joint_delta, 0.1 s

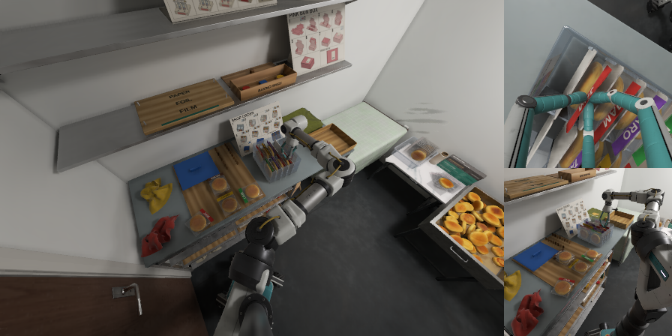R joints 74 128 -87 91 103 -80 -88, 51 -808 134, 3 5 -100, 65 76 6, 3, tips 0 -8 199, 6 5 199, -7 5 199. Torso joints 391. Base. Head -68 56. Camera 13 -79 1054, 21 -51 -84, -93 -37 0

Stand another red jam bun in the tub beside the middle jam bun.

R500500500500500501501497t500503499i499498499m501499499 B500500500 E501500
